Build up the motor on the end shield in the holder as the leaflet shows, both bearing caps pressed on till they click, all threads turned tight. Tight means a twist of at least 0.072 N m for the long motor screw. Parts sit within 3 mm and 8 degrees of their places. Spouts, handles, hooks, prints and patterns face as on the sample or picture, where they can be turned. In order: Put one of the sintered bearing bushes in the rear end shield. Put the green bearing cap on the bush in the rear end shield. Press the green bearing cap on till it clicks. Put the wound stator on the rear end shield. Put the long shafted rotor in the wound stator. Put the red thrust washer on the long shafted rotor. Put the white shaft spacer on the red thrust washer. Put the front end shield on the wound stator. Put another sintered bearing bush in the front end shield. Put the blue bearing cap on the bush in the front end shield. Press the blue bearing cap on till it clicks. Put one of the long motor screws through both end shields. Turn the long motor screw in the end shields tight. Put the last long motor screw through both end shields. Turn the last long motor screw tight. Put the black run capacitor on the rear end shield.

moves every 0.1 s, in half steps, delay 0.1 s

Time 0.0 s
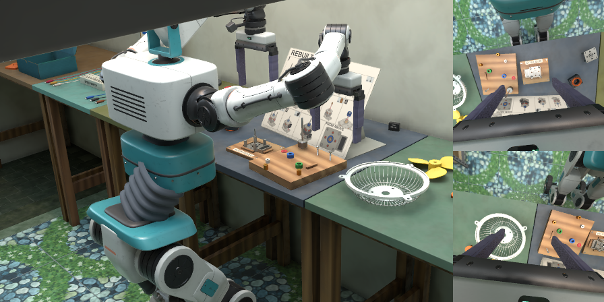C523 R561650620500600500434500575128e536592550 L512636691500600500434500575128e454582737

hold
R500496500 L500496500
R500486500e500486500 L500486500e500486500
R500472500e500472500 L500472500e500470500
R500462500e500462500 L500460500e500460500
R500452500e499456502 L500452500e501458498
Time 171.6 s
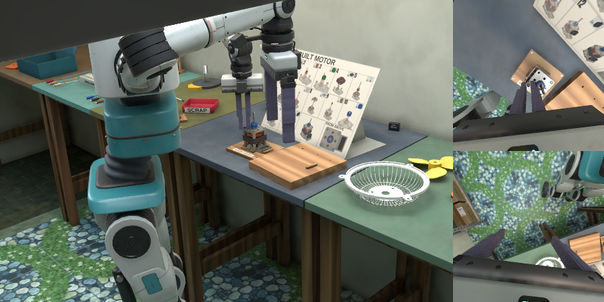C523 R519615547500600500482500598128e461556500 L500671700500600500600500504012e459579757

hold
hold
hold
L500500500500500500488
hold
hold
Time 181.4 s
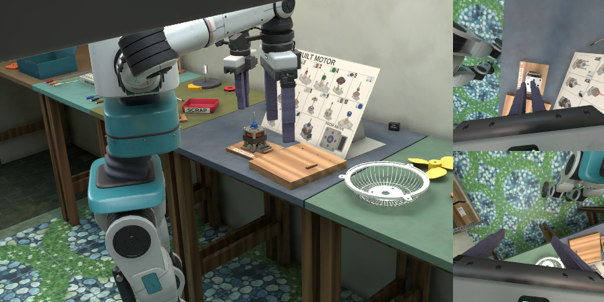C523 R519615547500600500482500598128e461556500 L500651700501600500553499585012e455568757

L500428500e485474499
L500452500e492482497
L500472500
L500488500
hold
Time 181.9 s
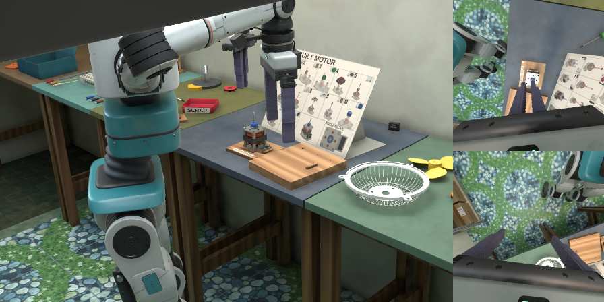C523 R519615547500600500482500598128e461557500 L500636700500600500553500585012e452561756

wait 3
B501500497
B505500488
B511500475
L503500497 B517500462
R501502498 B522499451
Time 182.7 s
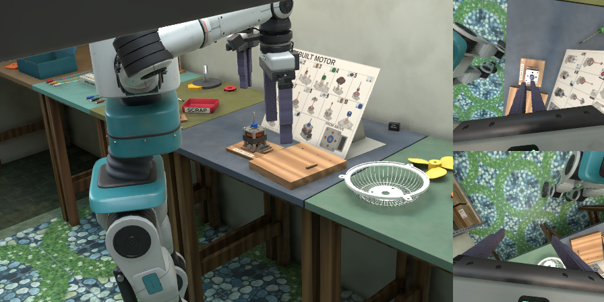C523 R518615543500600500486500599128e458556499 L505636697500600500557500582012e459561755

L503500499 B526498442
B529498434
R501500498 L501500498500502500500 B531498429
B533498427
B533498427
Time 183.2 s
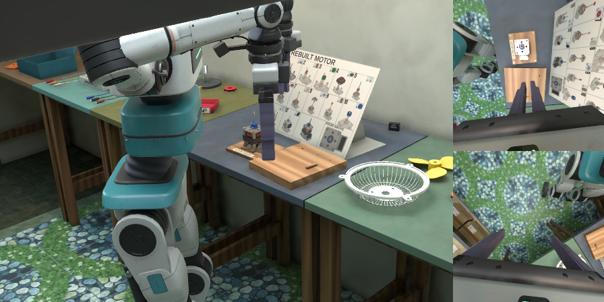C523 R511615524500600500509500600128e442557494 L534636676500600500574500567012e503561744

B531498428
L500500500 B529498433
B526498440
B523499449
B518499459
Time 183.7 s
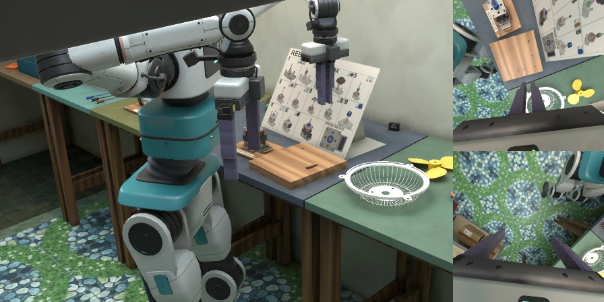C523 R497615504500600501535499594128e423557494 L560636645500600500589500545012e547561719

L499500502 B512500472
R499500502 B506500485
R501498503 L499500504
L499500504
L499500502500498500500
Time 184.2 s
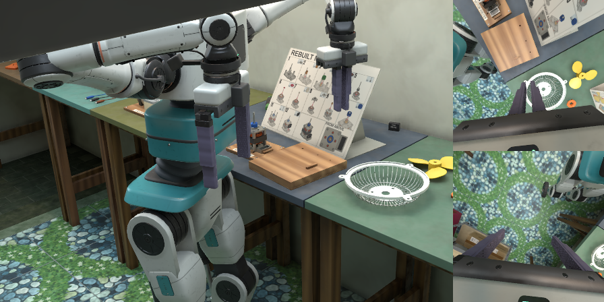C523 R491615499500600500544499590128e417557495 L567636633500600500593500536012e561561707

hold
hold
R500500500 L504498506500496500540
L508496513498490499540
L515492524498482499540
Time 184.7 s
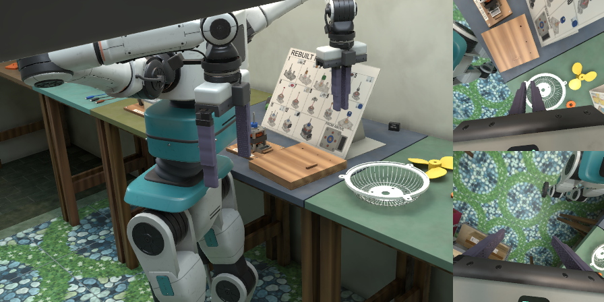C523 R492615499500600500544500590128e417556496 L567636634500600500593500538012e561561708

L522490533498474499536
L528488540499468497500
L529486544499464497500
L528484546497464497500
L530486547497464497500
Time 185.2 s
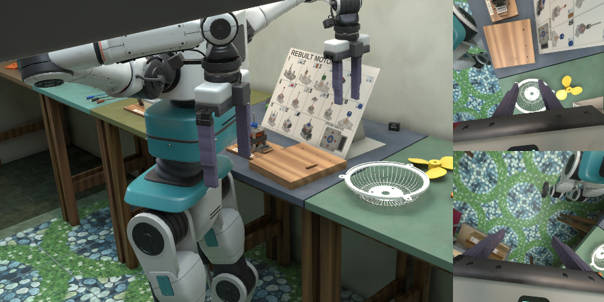C523 R492615499500600500544500590128e417556495 L573633643501600498580500561054e555565718

L531486545499462497500
L531484545499462497500
L531484545499464497500e476508525
L531486545499464497500
L531486545499464496500
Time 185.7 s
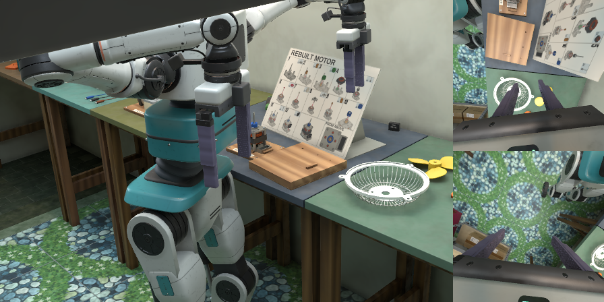C523 R492615499500600500544499590128e417556495 L581629656505600497553500585054e548570727

L530486547501464496500
L531486545501464496500
L531486545499464496500
L531484545499464496500
L531484545501464496500
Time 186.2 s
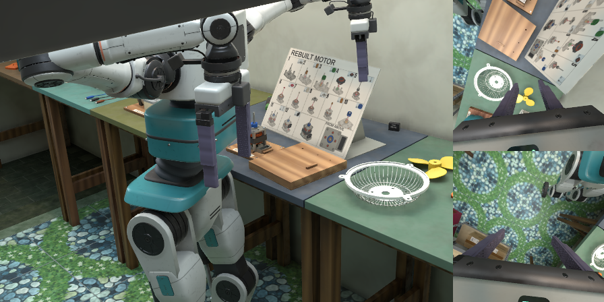C523 R492615499500600500544500590128e417556496 L590625669509600498521500598054e544574732

L531486545501464496500
L531488545501462496500
L530490547501462496500
L530492547501464496500
L530494547501464496500
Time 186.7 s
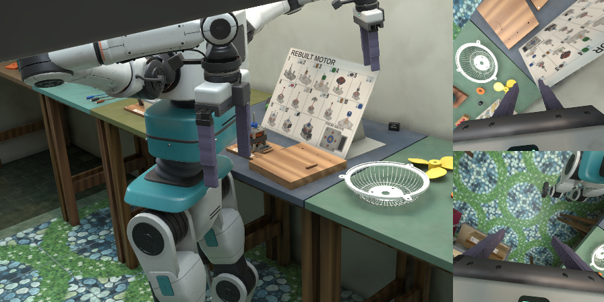C523 R492615499500600500544500590128e417556496 L598621681512599502485500599054e542576733

L532496547501464496500
L532496547501464496500
L530496547503464497500
L530498547504464495500
L533502546504464495500e498490499
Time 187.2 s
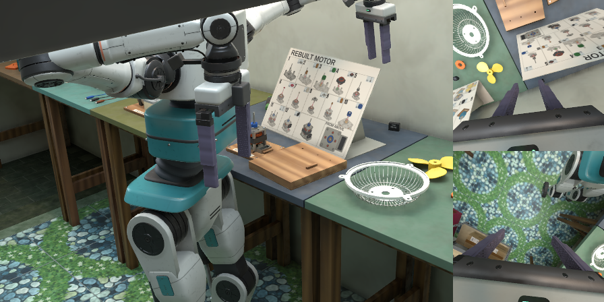C523 R492615499500600500544500590128e417556496 L607620695513599508452499588054e542577733

L531512545503464497500e503492497
L528520542503464497500e506500496
L525532537503464497500e506502496
L524540534503464497500e506502496
L523552536503472497500e503506499
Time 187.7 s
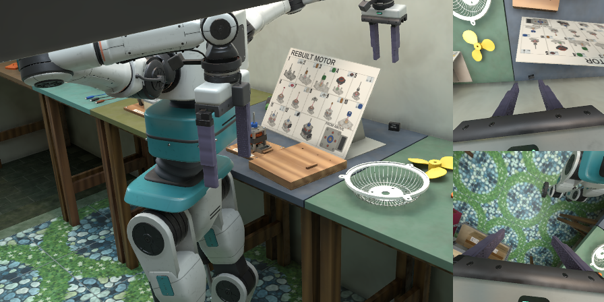C523 R492615499500600500544500590128e417556495 L615624707512598515424499565054e543575732

L525564538501480496500e502510501
L527576544501490498500e502514501
L530580547e507520498
L528572542e506512496
L522558533e508506494
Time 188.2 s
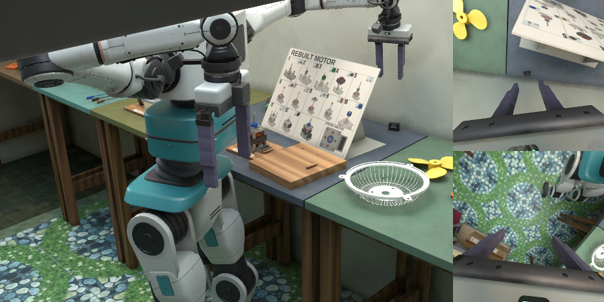C523 R492615499500600500544500590128e417556495 L622643718510598518415499552054e545578731

L516536521501500498500e506506496
L509522512e503510499
L504510506e500504500
hold
hold
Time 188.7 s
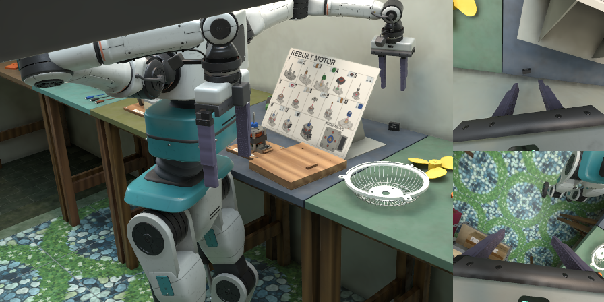C523 R492615499500600500544500590128e417556496 L626653724510598518415499552054e547580730

hold
L505508504
L510520508
L513542511
L517562512
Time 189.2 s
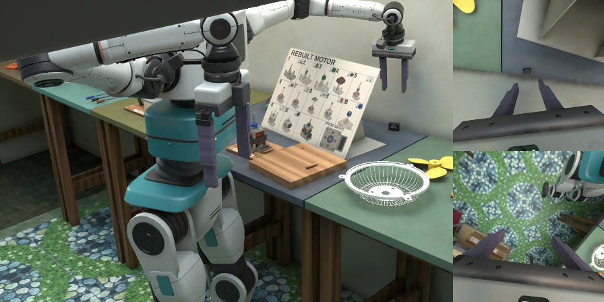C523 R492615499500600500544500590128e417556495 L628656725511598518415499552054e547580730

L512578508
L503582503
L500572500
L500558500
L500540500
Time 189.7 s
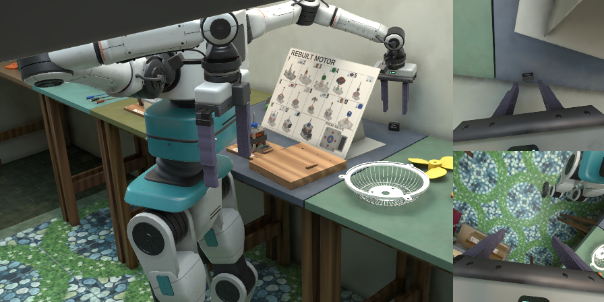C523 R492615499500600500544500590128e417556495 L629676726510598518415499552054e552584725

L500522500498500499500
L500510500
hold
hold
hold
L500506500
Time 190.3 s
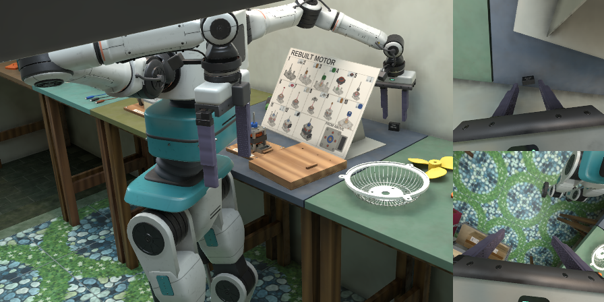C523 R492615499500600500544500590128e417556495 L629681726511598518415500552054e554585724

L499514497500502500500
L499522497
L501528498500502500500
L500524500
L500516500
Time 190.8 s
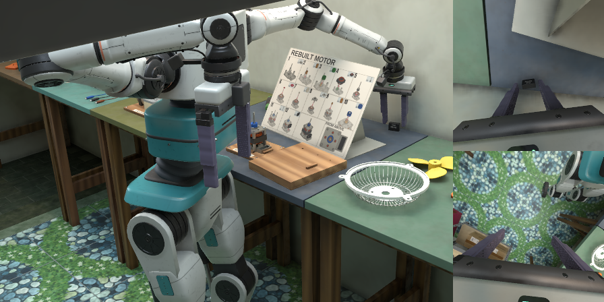C523 R492615499500600500544500590128e417556495 L629686726511598518415500553054e555587723

hold
hold
L500500500500500500460
L500500500500500500460
L500500500500500500460
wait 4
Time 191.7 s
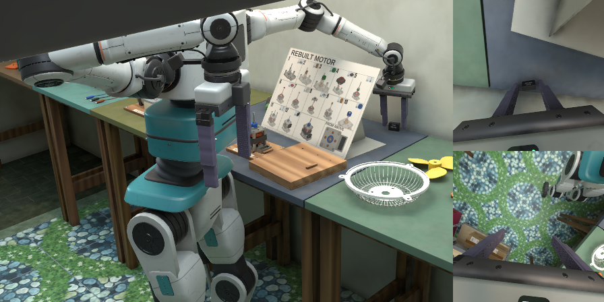C523 R492615499500600500544500590128e417556495 L629687726511598518415500553048e555588722

L500500500500500500463
hold
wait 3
L500486500
L500468500
L500442500
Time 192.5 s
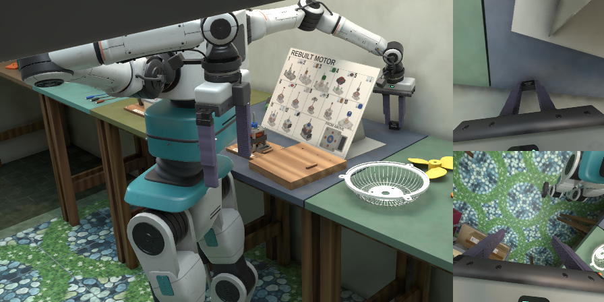C523 R492615499500600500544500590128e417556495 L629685726511598518415500553036e555587722

L500418500
L500400500
L499394496
L501396485
L501402468
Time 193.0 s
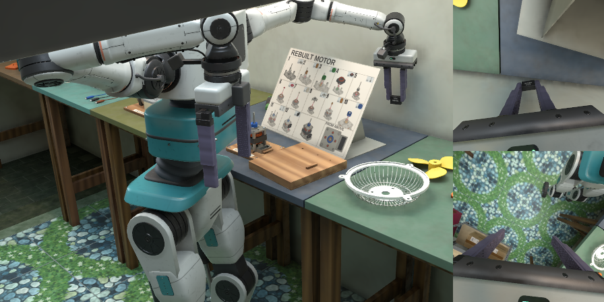C523 R492615499500600500544500590128e417556495 L629660725511598517415500553036e549582728

L502420439
L501442413
L498466399
L493486394500498500500e526478469
L488496392500492500500
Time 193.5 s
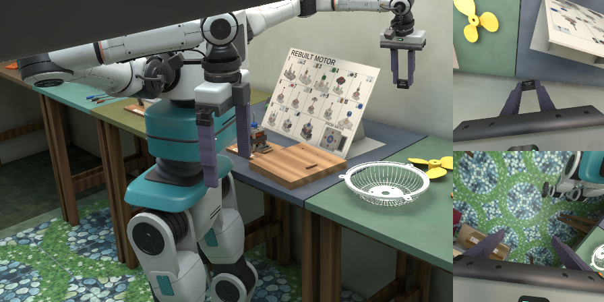C523 R492615499500600500544500590128e417556495 L629643704511598518415500553036e553577724

L481494391500488500500
L474496393497484501500
L470496394497484501500
L465496396500484500500
L460494399500484500500e526480452
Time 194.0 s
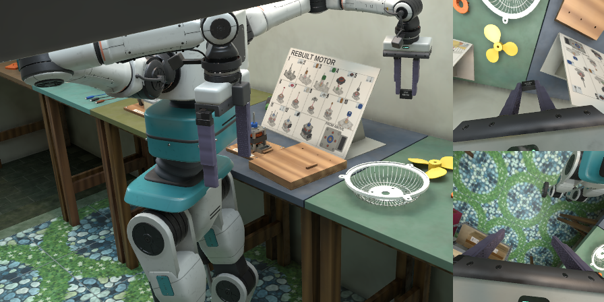C523 R492615499500600500544500590128e417556496 L623642675509598520409500542036e561573713

L452494402497482501500
L447494405497482501500
L442496407500484500500
L436494411500484500500
L430494416498484499500e512480453
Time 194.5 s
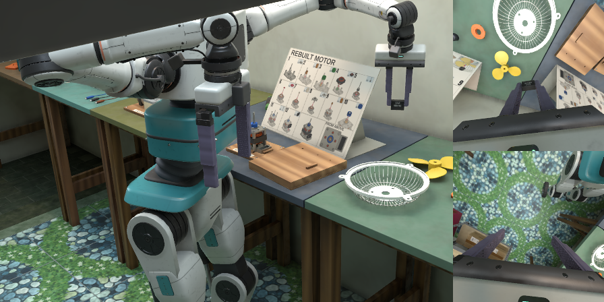C523 R492615499500600500544500590128e417556495 L608641648506598521404500526036e567569700

L426496421497484501500
L423494424499482502500
L418494426499484502500
L416496432500484500500
L415496440500484500500
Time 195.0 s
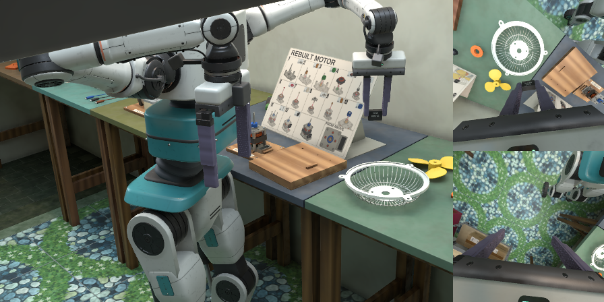C523 R492615499500600500544500590128e417556496 L587639626502598521401500511036e570564686

L424496450497488501500
L438496461497490501500
L458498475499492502500e499488474
L476498485
L488498492
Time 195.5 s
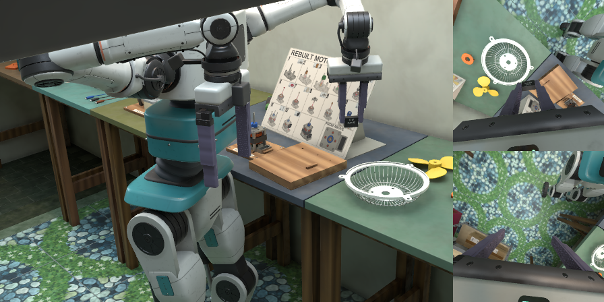C523 R492615499500600500544500590128e417556496 L570638615500598521400500501036e571561676

hold
hold
hold
B499500503
B496500511
B493500523
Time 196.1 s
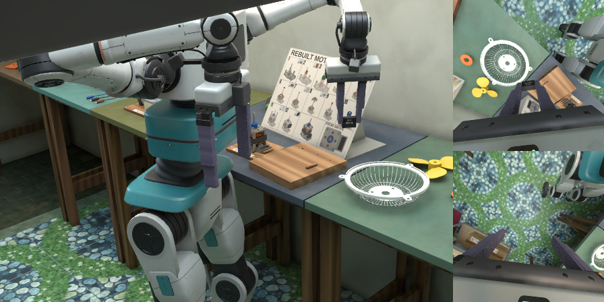C523 R492615499500600500543500590128e417556495 L569638615500598521400500501036e571561675

L499500504 B489500535
R501500503 B485499546
L499500502500498500500 B483499555
R500498500 B481499563
R502500501 B479499569
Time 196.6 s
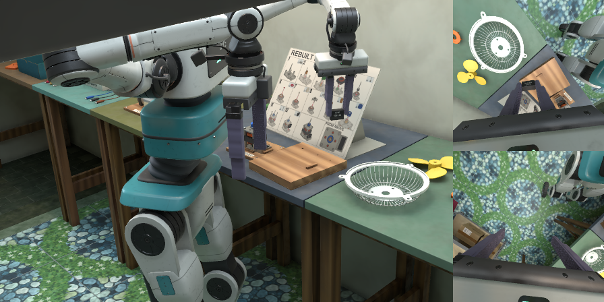C523 R503615508500600500530500595128e430556493 L562638634497598521401500486036e555561693

L501500503 B477498573
B476498575
B476498575
B477499573
B479499569
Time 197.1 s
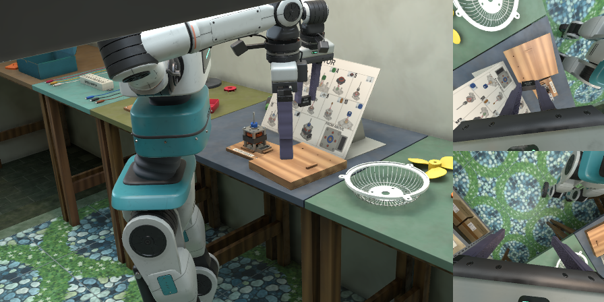C523 R522615528500600500502500600128e455556494 L543638666491598519409499459036e519561721

B481499564
B483499556
R501500498 B485499547
L501500498 B489499536
B492500525
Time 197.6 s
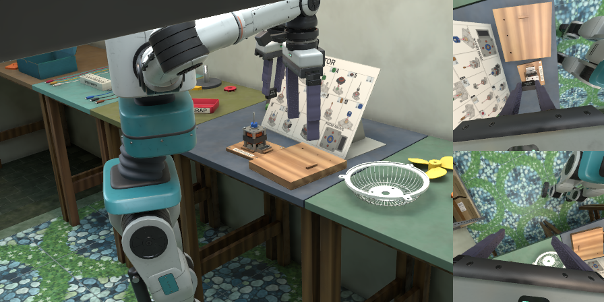C523 R532615549500600500479500598128e475556500 L521638688487598516421499439036e485561736

B496500513
R499500497 L501500498
hold
hold
hold
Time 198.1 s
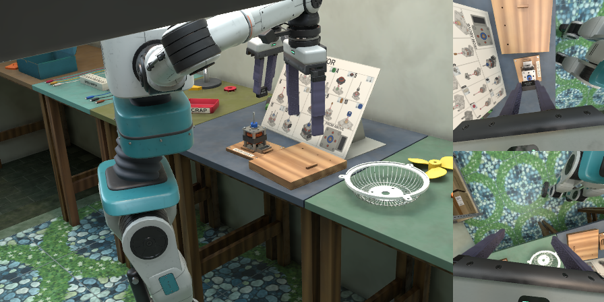C523 R533615553500600500474500597128e479556501 L516638691486598516424500435036e478561738

hold
L500510500
L499526497
L499548497
L501566498
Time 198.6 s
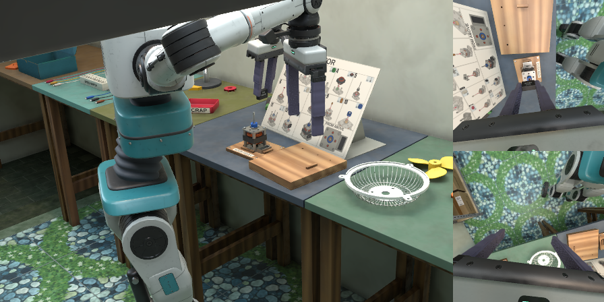C523 R533615553500600500474500597128e479556501 L515641691486598516424499435036e478562738

L499582497
L499586496
L499576496
L501560498
L500540500
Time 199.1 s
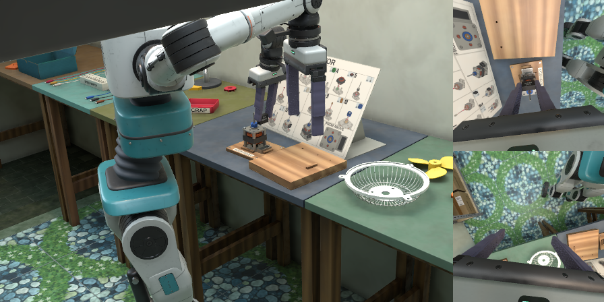C523 R533615553500600500474500597128e479556501 L515662690485598516424499435036e483573737

L498524499500502500500
hold
L501502498
Le501492498
L500500500
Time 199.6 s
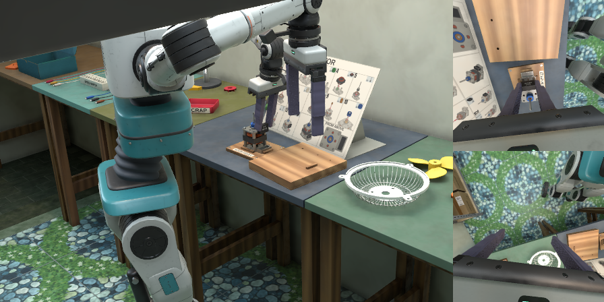C523 R533615553500600500474500597128e479556501 L515668690486598516424500435036e484576736

hold
hold
L500512500501500503500
L500528500502500505500
L499548502502500507500
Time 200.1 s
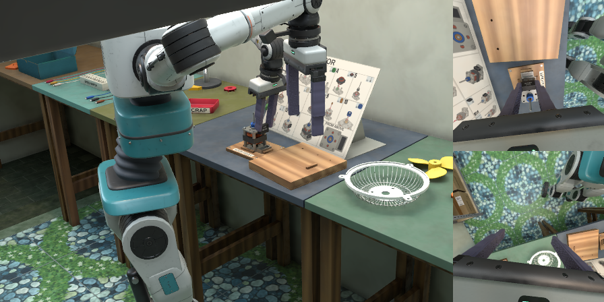C523 R533615553500600500474500597128e479556501 L515669690485598516424499435036e484576735

L501556503502500507500
L499546502
L500530500
L504514499
L508506501
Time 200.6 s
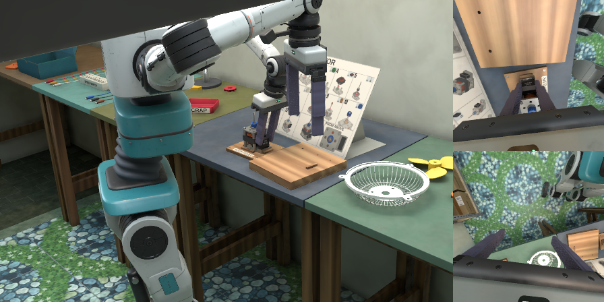C523 R533615553500600500474500597128e479556501 L515681690480596518424496435036e488583732

L504506501498500493500
L497504501496500488500
L496504501497502490500
L498506499
L498508499
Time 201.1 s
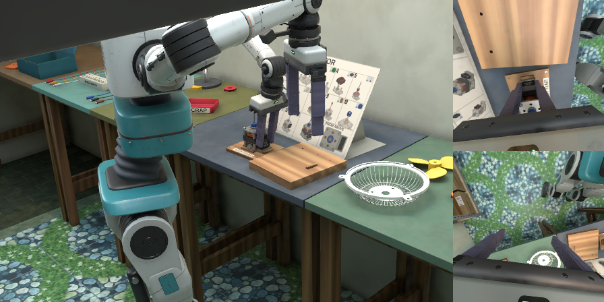C523 R533615553500600500474500597128e479556501 L516682690487598516423500436036e486583734

L498506499
L498504499
hold
hold
L498508499
L497514501
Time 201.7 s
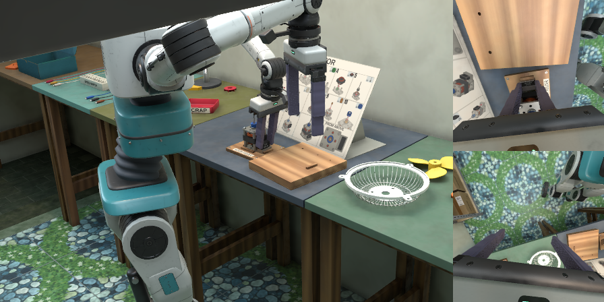C523 R533615553500600500474500597128e479556501 L516683690487598516423500436036e486584734

L497522501
L497526501
L496526501
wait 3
L496520501
L497512501
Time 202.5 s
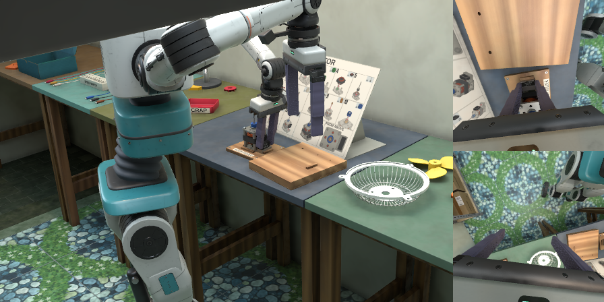C523 R533615553500600501474500597128e479556501 L516683690486598517423500436036e486584734

L498506499
L498502499500498500511
L498500499
hold
hold
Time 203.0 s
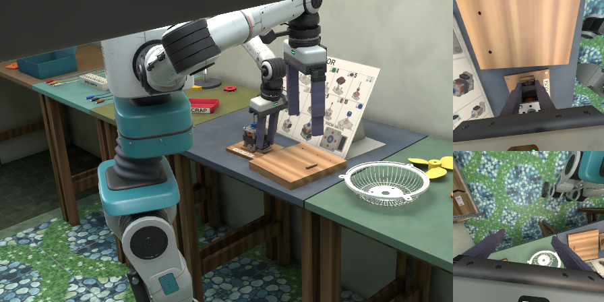C523 R533615553500600500474500597128e479556501 L516683690486598516424500436036e486584734

hold
hold
hold
L500492500
L500478500
L500458500
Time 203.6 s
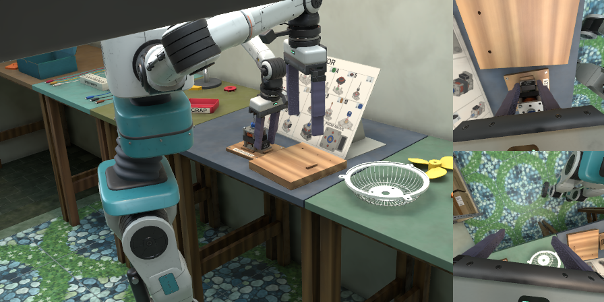C523 R533615553500600500474500597128e479556501 L515683690486598516424500435047e486584734

L500442500e491462507
L502424501e489454507
L501414498e487454506
L500414500e485456507
L500420500e485460505
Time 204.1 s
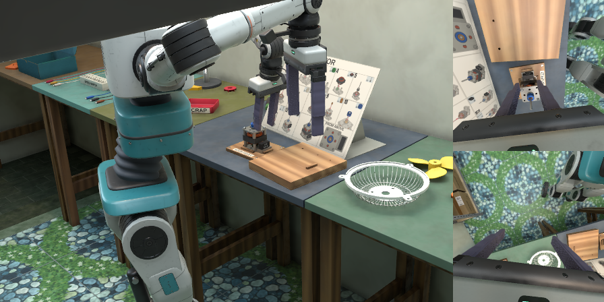C523 R533615553500600500474500597128e479556501 L516665690487598516424500435047e483573736

L500434500
L500448500
L500466500
L500480500
L501492503
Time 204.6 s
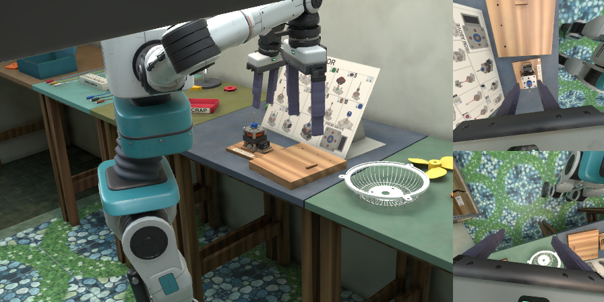C523 R533615553500600500474500597128e479556501 L515648690487598516424500436047e480565737

hold
L500500500
hold
hold
hold
